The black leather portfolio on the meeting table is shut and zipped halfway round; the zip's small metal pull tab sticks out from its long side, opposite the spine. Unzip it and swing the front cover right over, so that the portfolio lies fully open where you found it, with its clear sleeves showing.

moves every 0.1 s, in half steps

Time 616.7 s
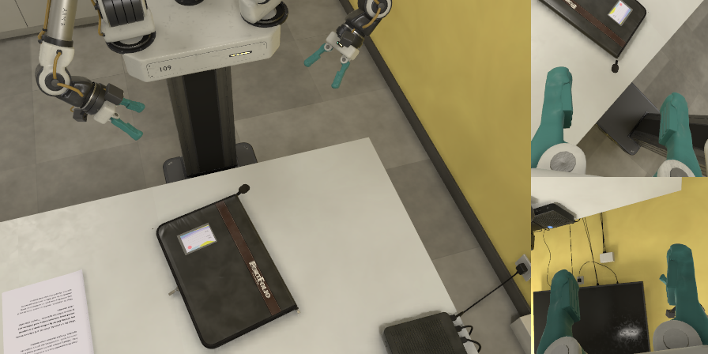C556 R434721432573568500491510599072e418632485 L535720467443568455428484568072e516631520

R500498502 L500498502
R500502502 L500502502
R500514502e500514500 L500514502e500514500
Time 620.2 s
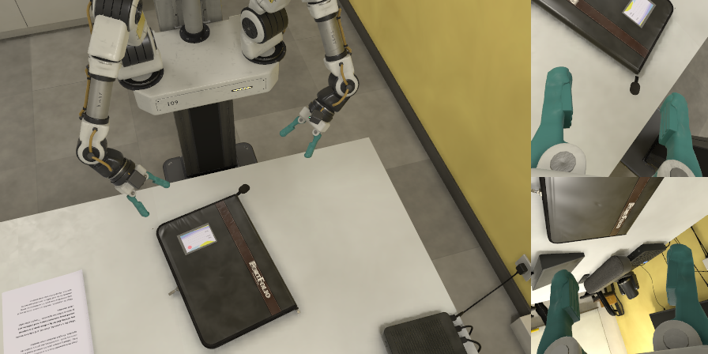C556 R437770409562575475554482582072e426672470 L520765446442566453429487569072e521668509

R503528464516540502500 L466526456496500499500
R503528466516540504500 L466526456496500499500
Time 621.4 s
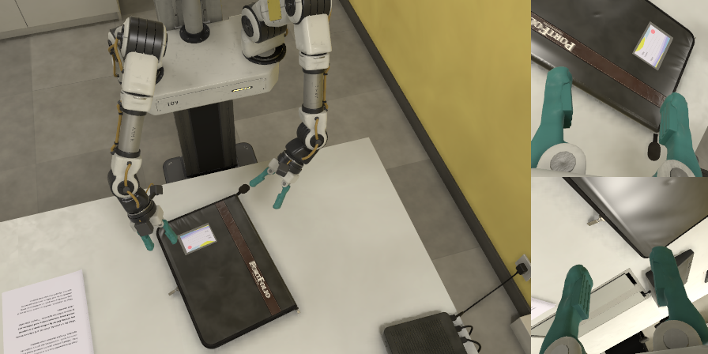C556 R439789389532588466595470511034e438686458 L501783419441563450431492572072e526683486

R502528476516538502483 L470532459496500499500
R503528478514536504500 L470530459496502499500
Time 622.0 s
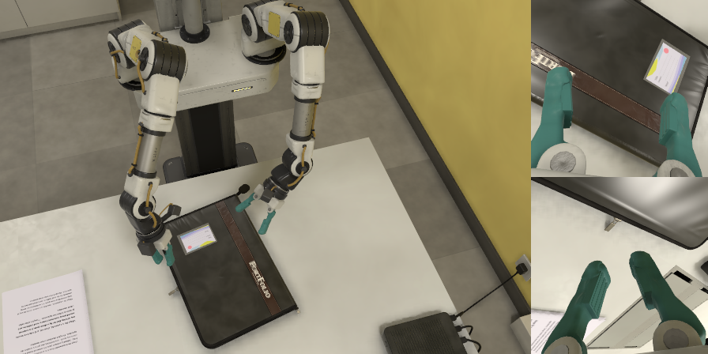C556 R440798382518594472591474469017e448698454 L491793406440561449432495573072e525695476

R501528480516538502500 L471536461494500499500
R501528482516538502500 L473536462494500499500
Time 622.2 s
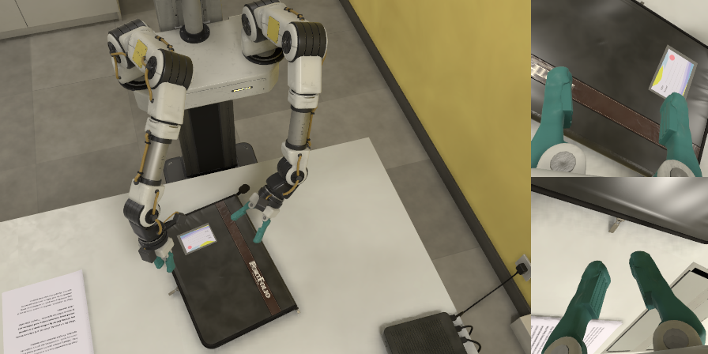C556 R440800380514596475588476459017e450704453 L489796403440561448432495573072e524700473

R502526484516536502500 L473538464494502501500
R502526484514536502500 L473538466494502499500
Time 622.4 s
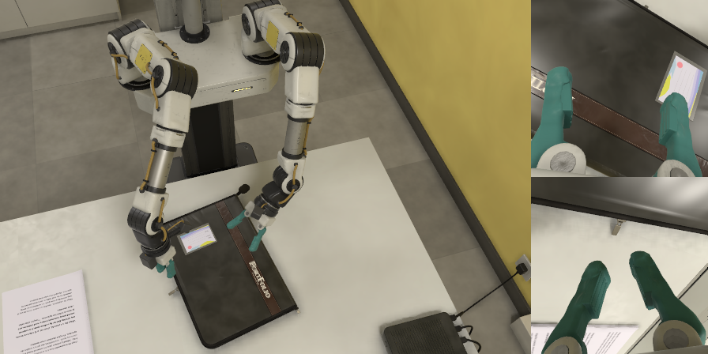C556 R440804377509597480580481444017e452709451 L486801398439559447433497574072e523705470

R502526486514538502500 L477536468
R500526486516538502500 L480530473496500499500
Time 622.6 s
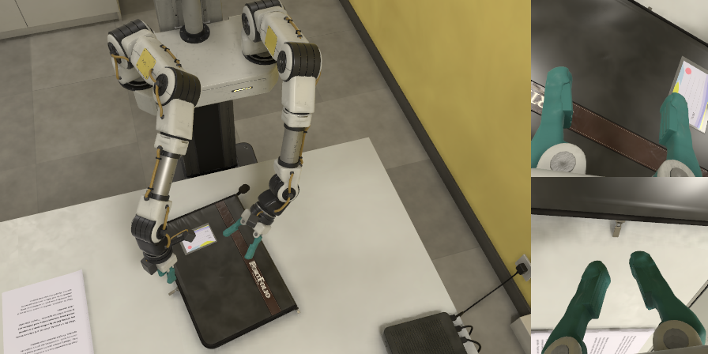C556 R440806376507598483575483436017e452715450 L483804395439559447433498574072e522710468

R502526486516538502500 L483526479496500499500
R502526488516536502500 L488522484496500499500
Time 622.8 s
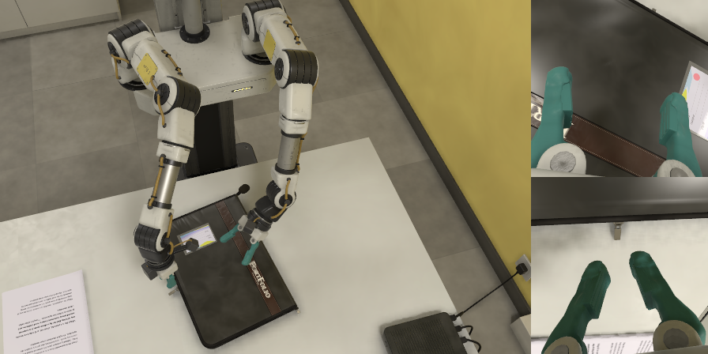C556 R441810374504599489563489423017e451721448 L481808392439558447433499575072e520714466

R502526488514536502500 L490518486496500499500
R500524488514536502500 L494514489
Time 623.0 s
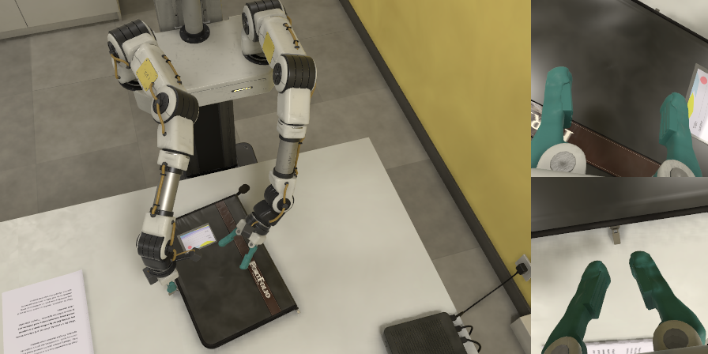C556 R441813373501600494553494415017e449726446 L480810391439558446434499575072e520717465

R501514494510524502500 L495506495498500500500
hold
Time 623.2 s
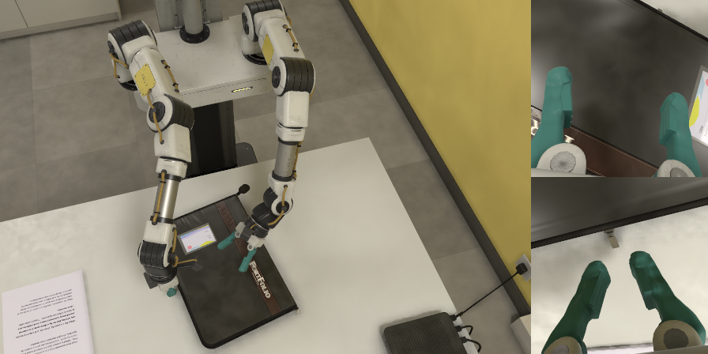C556 R441815372500600499544499410017e446731445 L479811390439558446434500575072e519719465

hold
hold
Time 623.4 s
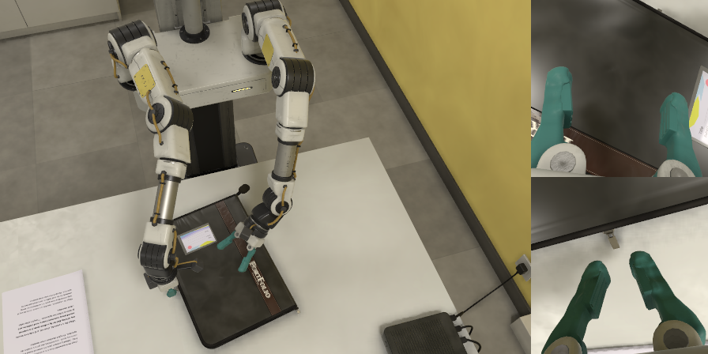C556 R441815372500600499544499410017e446731445 L479811390439558446434500575072e519719465

hold
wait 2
R499496504 L500496502
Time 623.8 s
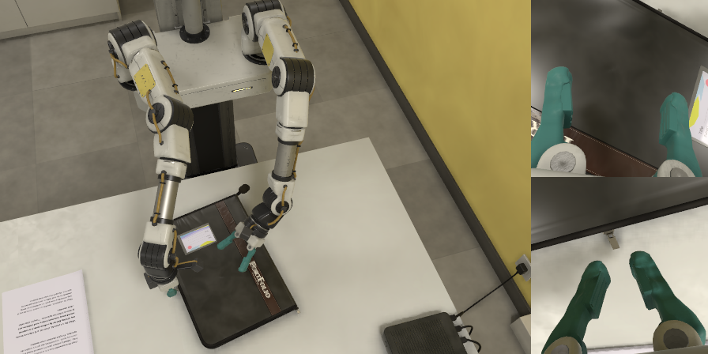C556 R441815372500600499544499410017e446731445 L479811390439558446434500575072e519719465

hold
R499496504
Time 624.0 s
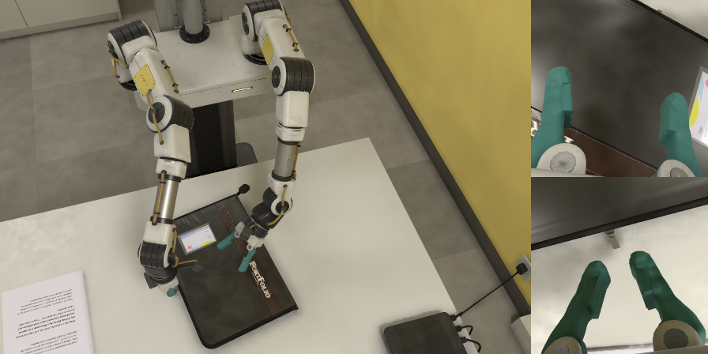C556 R441814372500600499544499410017e446731445 L479811390439558446434500575072e519718465

hold
hold
R497526508 L499520508
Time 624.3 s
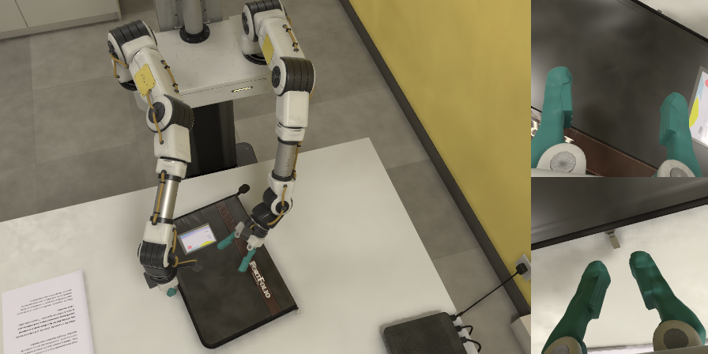C556 R441814372500600499544499410017e446731445 L479811390439558446434500575072e519718465

R496552512 L496540512e507538497
R497556510 L497542510
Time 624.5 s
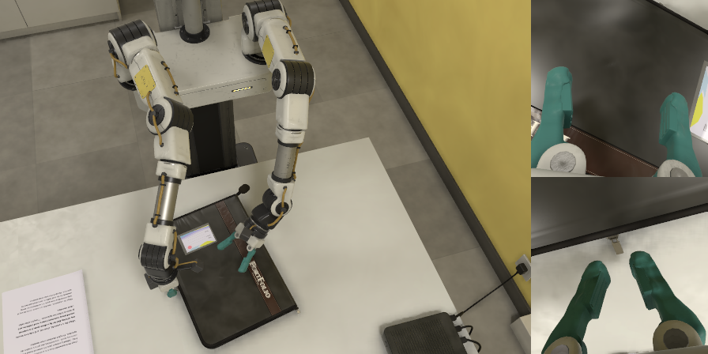C556 R440820373500600499544499410017e446734445 L479815391439558446434500575072e519722465

R499538504 L499526506
R499524504 L501514504
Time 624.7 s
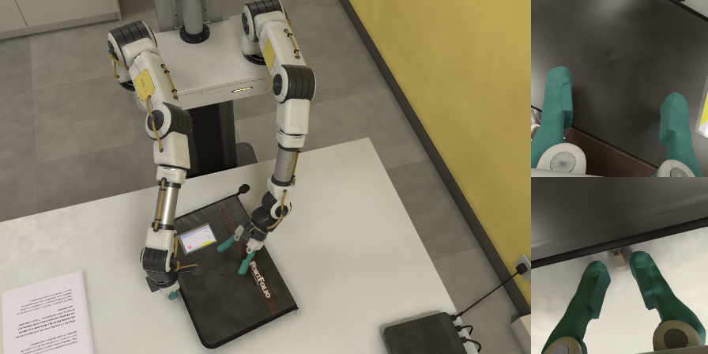C556 R440824373500600499544499410017e445737444 L479818391439558446434500575072e520724465

R499516504 L499512504
R500510502 L500508502
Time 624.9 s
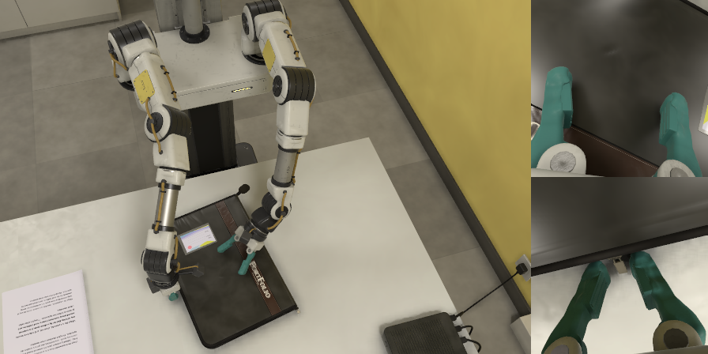C556 R441826373500600499544499410017e444739444 L479819391439557446434500575072e520725465

R500508502 L500510502
R498506502
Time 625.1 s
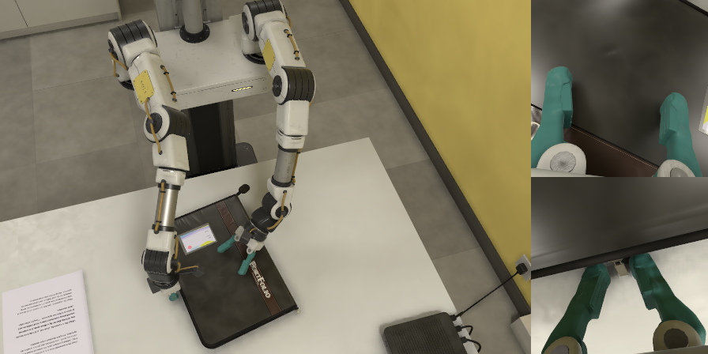C556 R441826373500600499544499410017e443739444 L479819391439557445434500575072e520726464

hold
hold
R498506500500500500490
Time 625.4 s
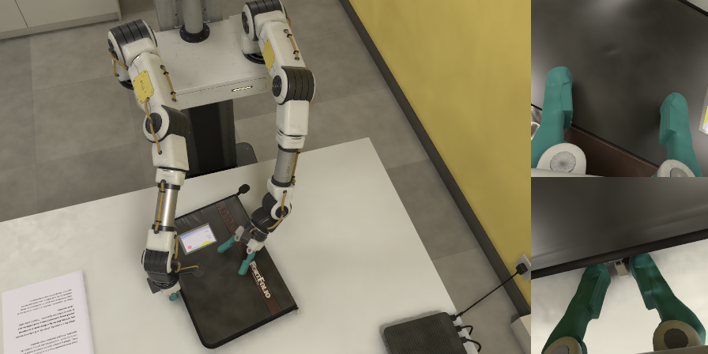C556 R441826373500600499544499410017e443740444 L479819391439557445434500575072e520726464

hold
hold
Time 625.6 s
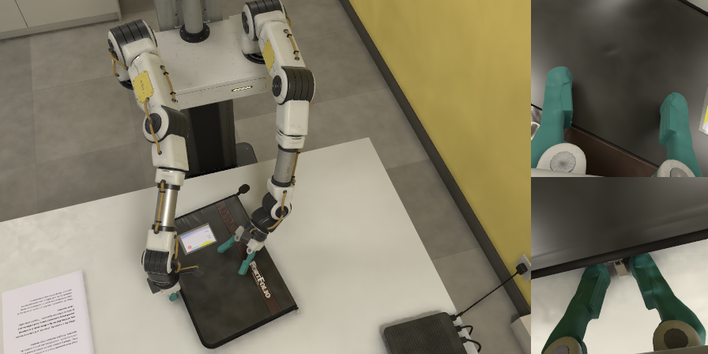C556 R441826373500600499544499410017e443740444 L479819391438557445434500575072e520726464

hold
R500504500
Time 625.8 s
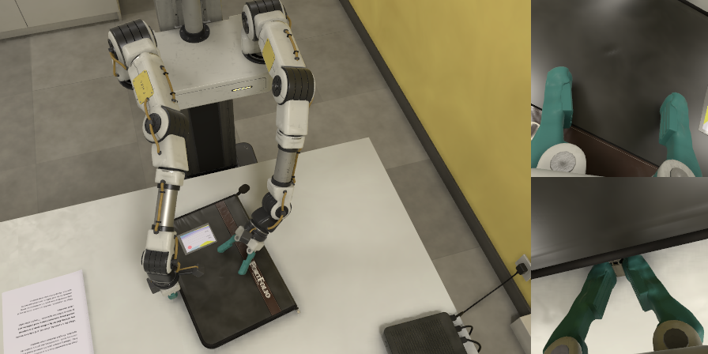C556 R440827373500600499544499410007e443740444 L479819391439557445434500575072e520726464

hold
R500504500498500500497
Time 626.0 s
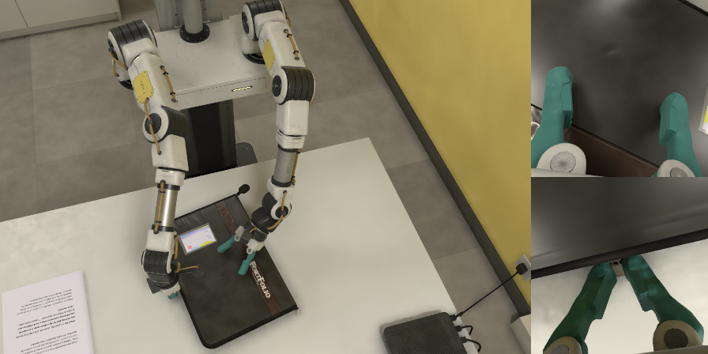C556 R440827373500600499544499410007e443740444 L479819391439557445434500575072e520726464

hold
hold
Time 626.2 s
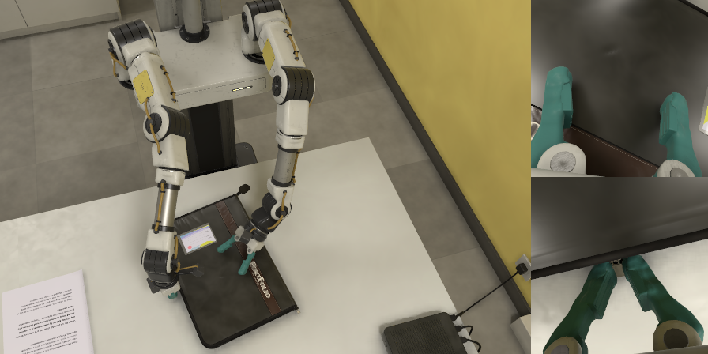C556 R440827373500600498544498410006e443740444 L479819391439557445434500575072e520726464

R497502510502500500500
R491498519
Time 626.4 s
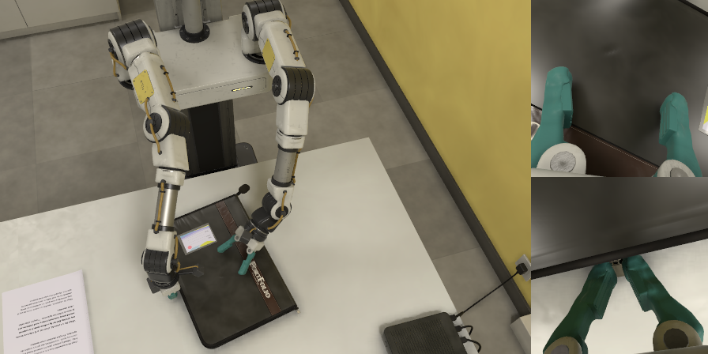C556 R440827373500600499544499410006e443740444 L479819391439557445434500575072e520726464

R485498534502500500500
R479496543
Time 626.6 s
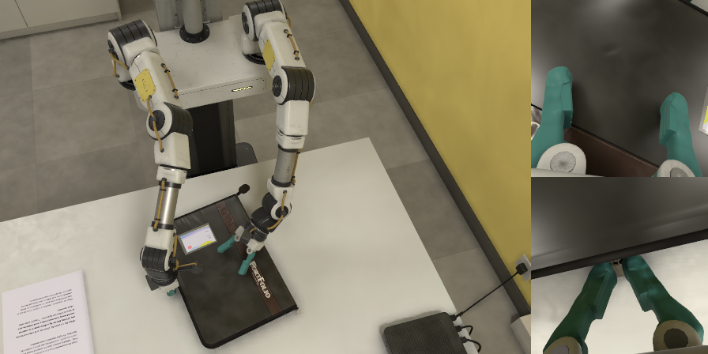C556 R439827375500600499544499410006e446737445 L479819391439557445434500575072e520726464

R474496553
R473496559502500500500
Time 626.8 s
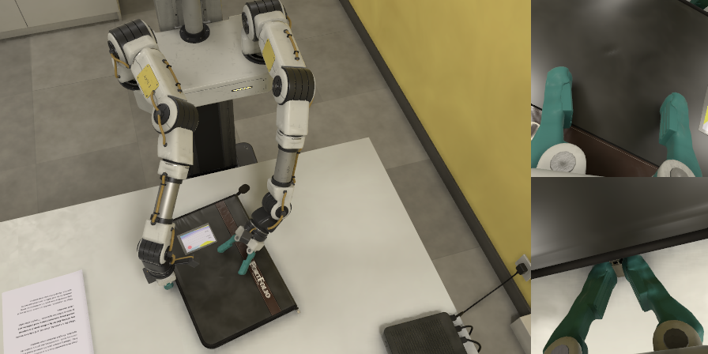C556 R437827380500600499544499410006e450732447 L479819391438557445434500575072e520726464

R471496560
R471498560
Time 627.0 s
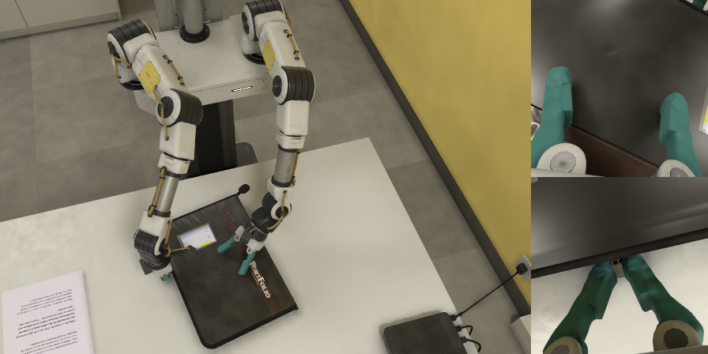C556 R433826387500600499544499410006e452728448 L479819391438557445434500575072e520726464

R471498560 L500510502
R471498560
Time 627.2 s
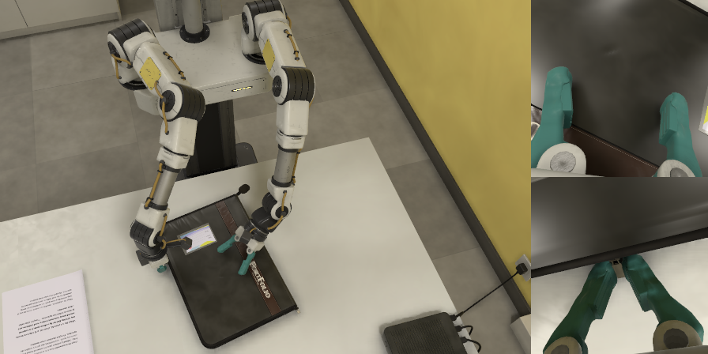C556 R430826393500600499544499410006e454724449 L479819391438557445434500575072e520726464

R471498560
R471500560
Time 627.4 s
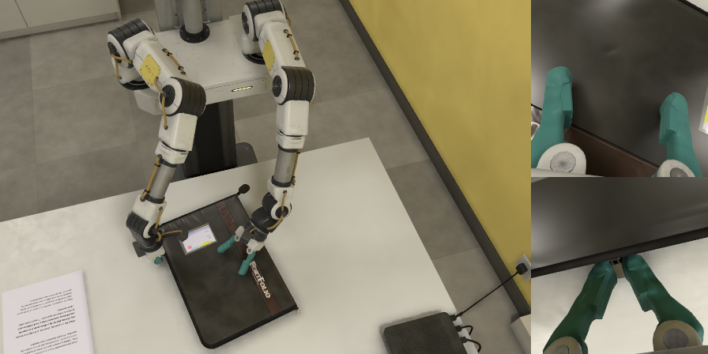C556 R428826398500600499544499410006e455721450 L479819391438557445434500575072e520726464

R471500558
R473500557e492470501
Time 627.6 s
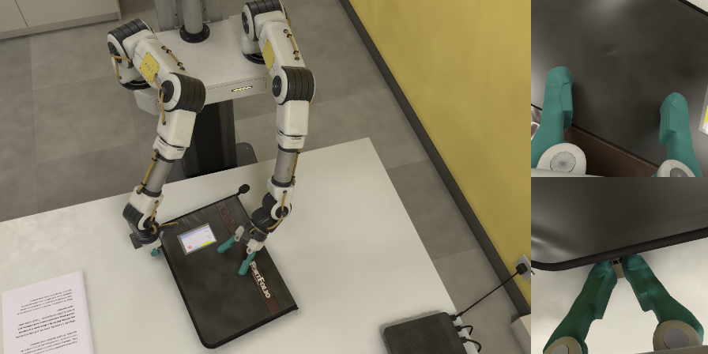C556 R425826405500600499544499410006e455718451 L479819391438557445434500575072e520726464

R478500549
R484502540502502500500
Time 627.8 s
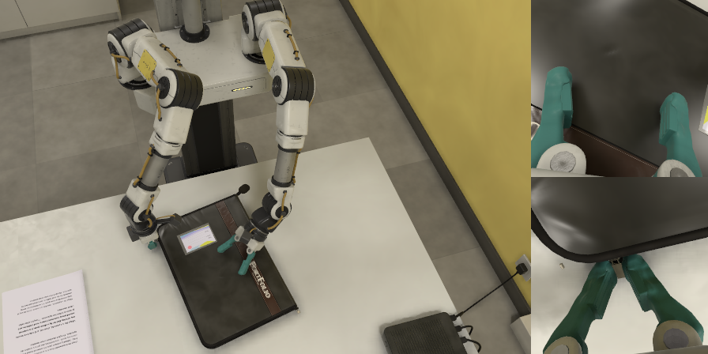C556 R422826410500600499544499410006e453715451 L479819391438557445434500575072e520726464

R491502533502516500500
R495502530502530500500
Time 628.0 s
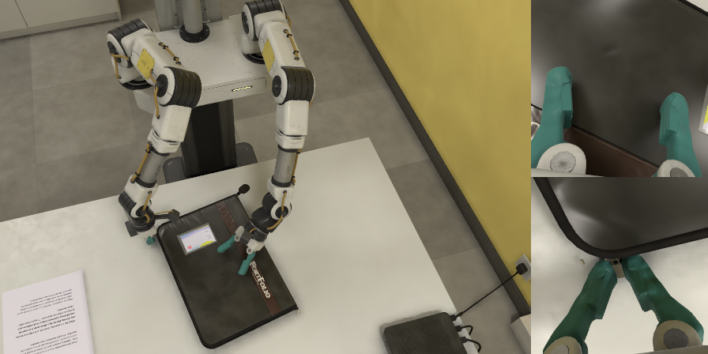C556 R421826414500600500540500408006e453713451 L479819391438557445434500575072e520726464

R498500524500538500500
R501500520500540500500
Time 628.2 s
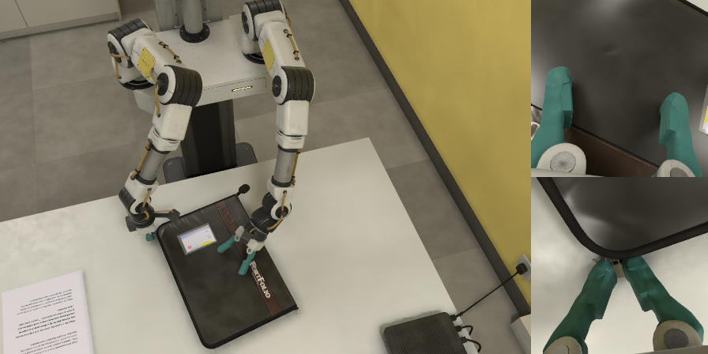C556 R421826416500600500528500404006e454713452 L479819391438557445434500575072e520726464

R503500519500540500500
R503500519502542500500
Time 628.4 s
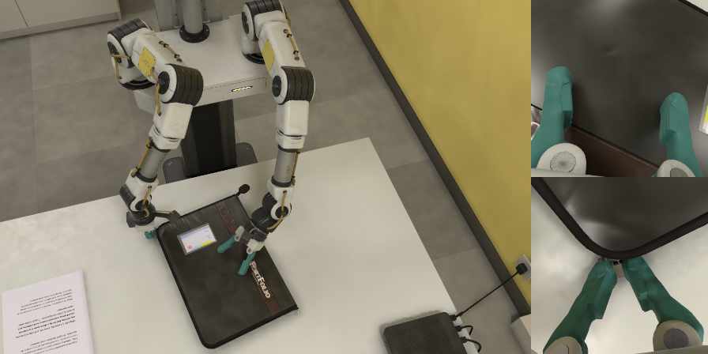C556 R421826418500600499514499401006e454712452 L479819391438557445434500575072e520726464

R504500517502540500500
R506500517500540500500
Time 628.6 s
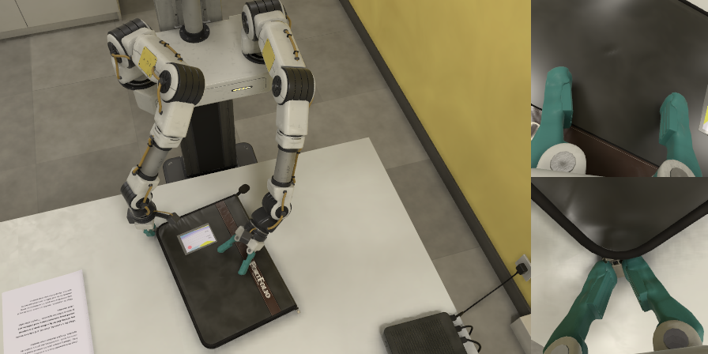C556 R421826420500600500499500400006e455712453 L479819391438557445434500575072e520726464

R508500515500540500500
R508500515500540500500
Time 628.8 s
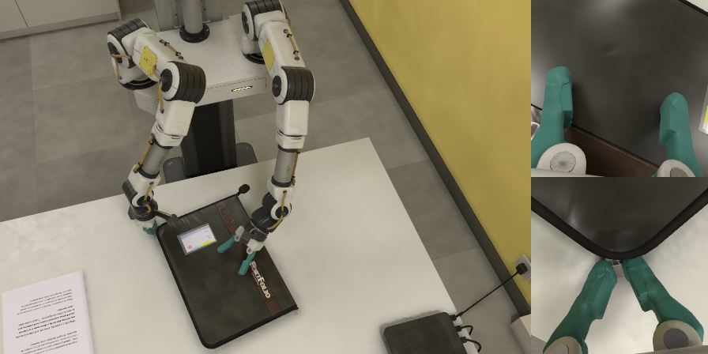C556 R422826421500600499489499401006e456711453 L479819391438557445434500575072e520726464

R508500515500540500500
R508500513500540500500
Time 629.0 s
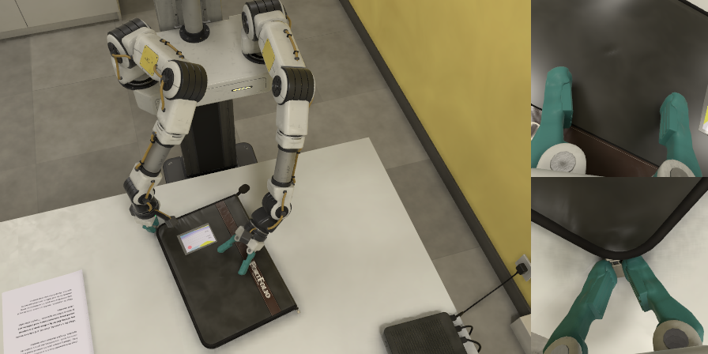C556 R423826422500600499474499403006e457711454 L479819391438557445434500575072e520726464

R508500511502540500500
R508500511502538500500
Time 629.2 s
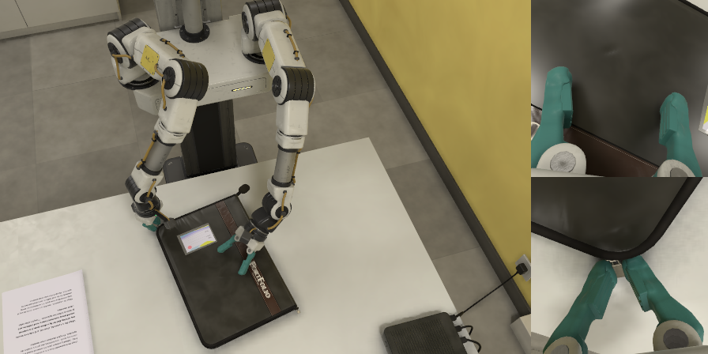C556 R424826424500600500457500410006e457711455 L479819391438557445434500575072e520726464

R510500512500538500500
R512500512500540500500
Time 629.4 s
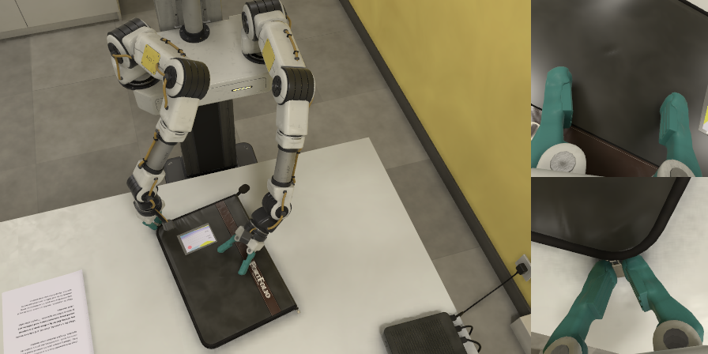C556 R425826425500600500445500416006e458710455 L479819391438557445434500575072e520726464

R512500512500540500500
R513500510500540500500
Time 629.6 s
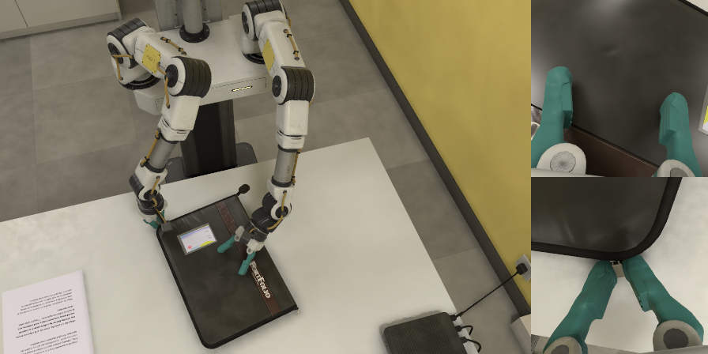C556 R426826426500600500434500425006e459710456 L479819391438557445434500575072e520726464

R515500510500540500500
R515500510500540498500
